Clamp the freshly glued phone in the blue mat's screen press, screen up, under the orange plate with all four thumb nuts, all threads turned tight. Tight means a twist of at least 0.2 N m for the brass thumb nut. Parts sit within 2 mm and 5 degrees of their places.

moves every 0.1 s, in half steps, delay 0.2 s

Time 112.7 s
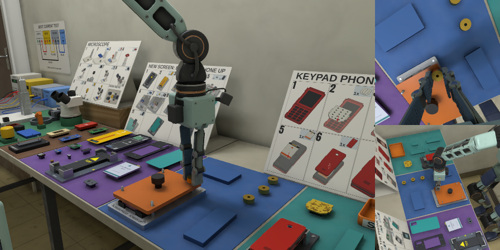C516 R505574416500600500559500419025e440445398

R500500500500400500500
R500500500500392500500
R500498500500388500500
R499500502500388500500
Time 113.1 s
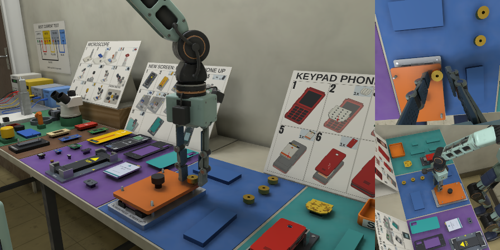C516 R505574416500600500594500465039e445442394

R499500502502386501500
R500500500502388501500
R501498498500390500500
R500500500500390500500
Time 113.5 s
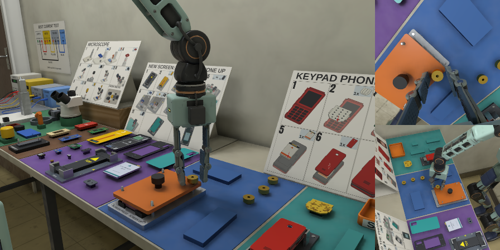C516 R505574416500600500589500546039e451439387

R500500500500390500500
R500500500500388500500
R500500500500388500500
R500500500499390502500
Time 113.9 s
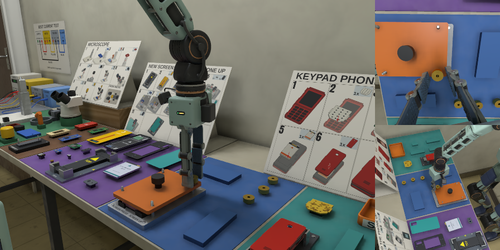C516 R505574416501600500515500599039e457438382

R500500500499388502500
R500500500500388500500
R498500499502390501500
R498500499499390502500e532502466
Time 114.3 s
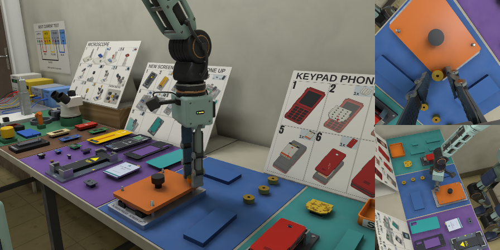C516 R505574416501600500436501577039e463437376

R500500500500390500500
R502500501500390500500
R500500500500388500500
R500500500499388502500
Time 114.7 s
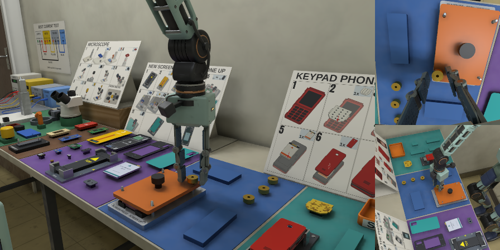C516 R505574416501600500401501516039e469438369

R498500499499388502500
R500500500500388500500
R500502500502390501500
R500502500502388501500
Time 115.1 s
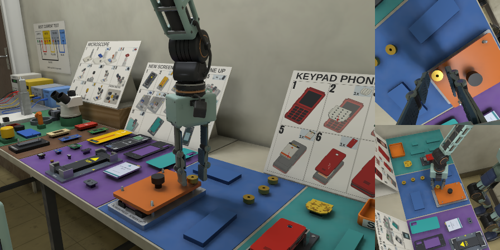C516 R505574416500600499422500438039e475439363

R501500498500386500500
R500500500500388500500
R500500500500390500500
R500500500500404500500
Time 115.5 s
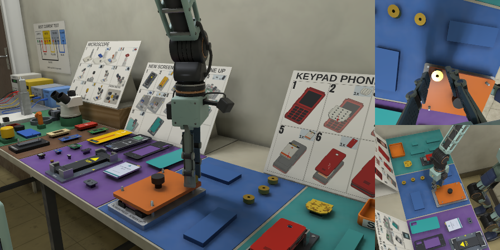C516 R504574416500600500506500400039e481442357

R500500500500420500500
R500500500500454500500
hold
R500500500500498500500
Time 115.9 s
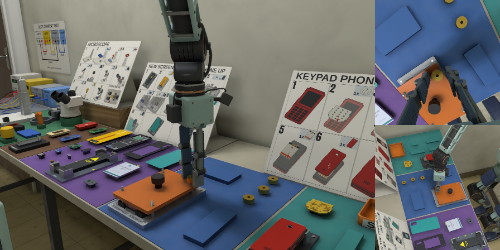C516 R505574416501600500557500418039e485445353

hold
R500500500500504500461
R500500500500522500500
R500500500500544500500
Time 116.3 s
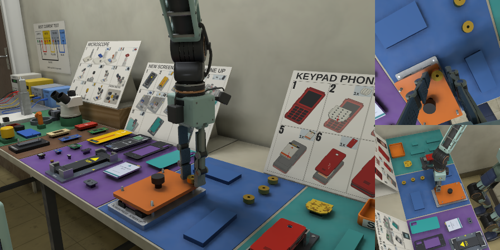C516 R504574416501600500557500418034e485445353

R499500502500572500500
R500500500500596500500
R500500500500606500500
R500500500500608500500
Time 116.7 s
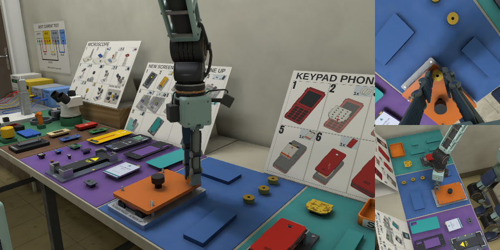C516 R504574416500600500502500400023e481443357

R500500500500606500500
R500500500500606500500
R500500500500608500500
R500500500500608500500
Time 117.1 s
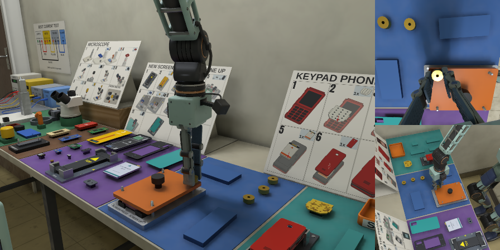C516 R505574416500600500437500423023e476440363

R500500500500606500500
R500500500500606500500
R500500500500606500500
R500500500500608500500
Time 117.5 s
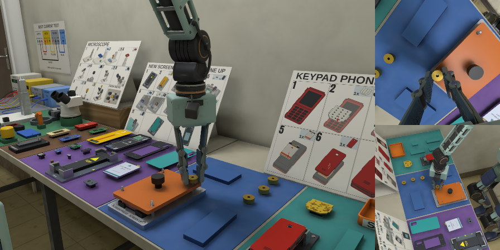C516 R505574416500600500400500492023e470438368

R500500500500608500500
R500500500500608500500
R500500500500608500500
R500500500500608500500
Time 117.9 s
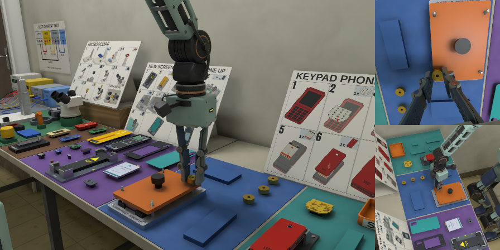C516 R505574416500600500433500574023e464437374

R500500500500606500500
R500500500500608500500
R500500500500606500500
R500500500500606500500
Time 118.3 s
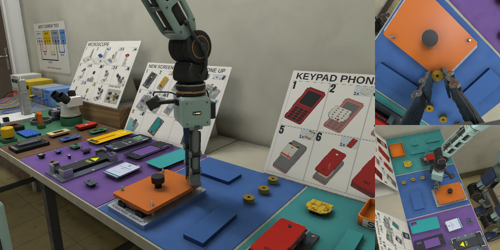C516 R505574416500600500506500600023e458437380

R500500500500608500500
R500500500500608500500
R500500500499608502500
R500500500499606502500
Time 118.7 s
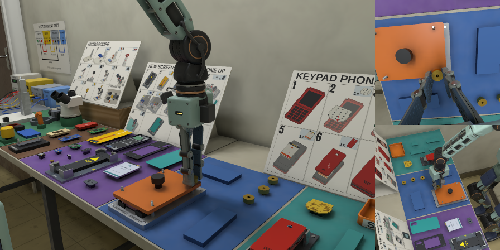C516 R505574416500600500576500565023e453439386

R500500500498606499500
R500500500498606499500
R500500500498608499500
R500500500498606499500
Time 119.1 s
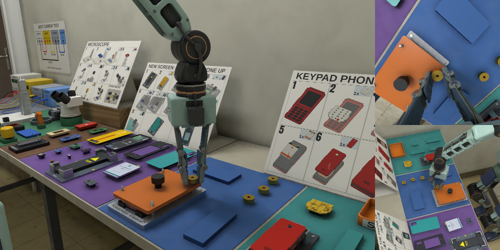C516 R505574416500600500600500499023e447441391

R500500500500606500500
R500500500500602500500
R500500500500580500500
R500500500499554502500
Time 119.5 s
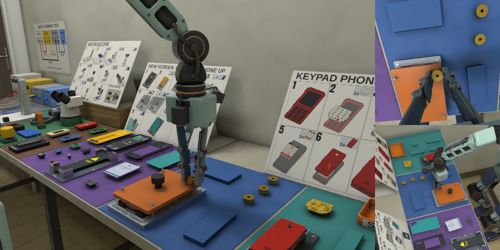C516 R505574416500600500571500429023e441445397

R500500500499528502500
hold
hold
R500500500500478500516
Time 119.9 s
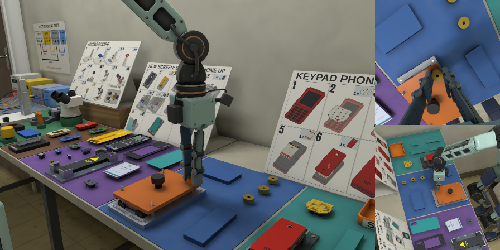C516 R505574416500600500550500413023e440446399

R500500500500452500500
R500500500500424500500
R500500500500400500500
R500500500500390500500
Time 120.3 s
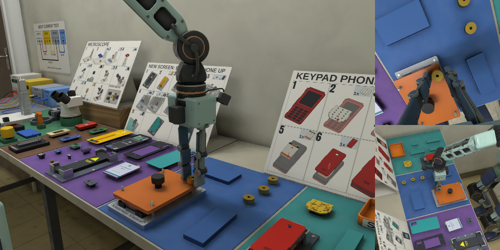C516 R505574416500600500581500442039e442444397

R500500500500388500500
R500500500500388500500
R500500500502390501500
R500500500502388501500
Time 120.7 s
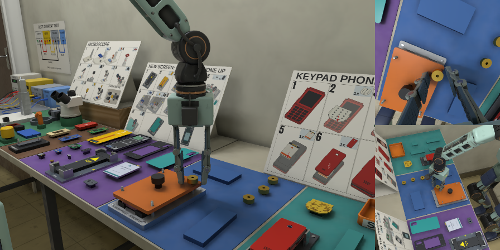C516 R505574416500600499599500511039e448441391

R501498498500390500500
R500498500500390500500
R500500500500390500500
R500500500500386500500
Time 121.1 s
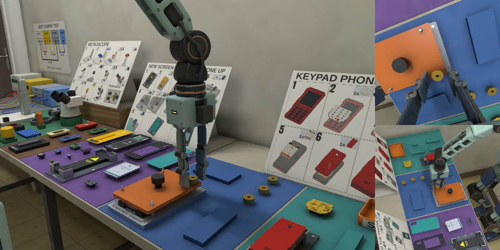C516 R505574416500600500550500587039e454439385

R500500500500388500500
R500500500499390502500
R500500500499390502500
R500500500502388501500
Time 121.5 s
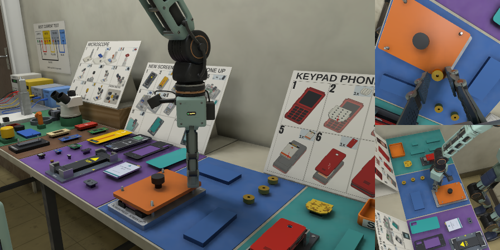C516 R505574416500600499468501595039e459438379

R498500499502390501500
R500500500500388500500
R500500500500390500500
R500500500499392502500
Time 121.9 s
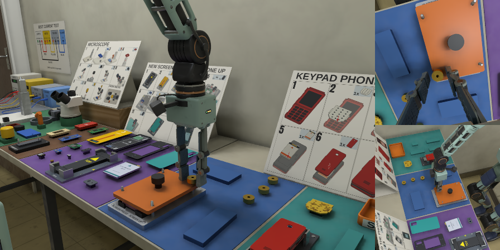C516 R505574416501600500408500540039e465437373

R501500498499390502500
R500500500500388500500e533508468
R500500500500388500500
R500500500500390500500
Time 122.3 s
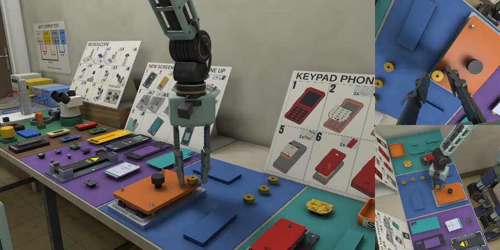C516 R505574416500600500405500468039e472438367

R500502500500390500500
R500502500502390501500
R500500500501390503500
R498500499500390500500
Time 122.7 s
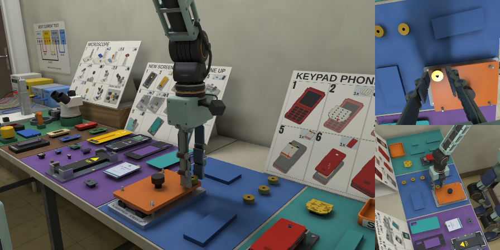C516 R505574416500600500469500405039e478441361

R500500500500390500500
R500500500500400500500
R500500500500420500500
R500500500500454500500
